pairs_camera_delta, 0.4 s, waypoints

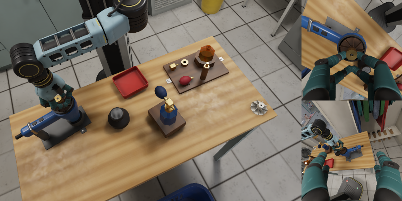R -588 -206 599, 54 81 23, -84 52 15, 112, tips 19 -66 131, 19 66 131, -19 66 131, -19 -66 131. L -305 2 726, 4 46 89, 47 -79 39, 17, tips 18 16 130, 19 -17 130, -19 -5 126, -19 5 126. Base. Camera 824, -4 -46 -89

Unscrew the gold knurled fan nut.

R: position x=+0 y=+0 z=+0 rotation rx=+0.1 ry=+0.0 rz=+0.0 | L: position x=-1 y=-18 z=+9 rotation rx=-2.3 ry=-26.9 rz=-52.3 grip=-15 thumb thumb_x=+0 thumb_y=-20 thumb_z=-9 index index_x=+0 index_y=+33 index_z=-18 middle middle_x=+0 middle_y=+18 middle_z=-12 ring ring_x=+0 ring_y=-19 ring_z=-12 | base forward=+0 left=+0 turn_left=+0.0
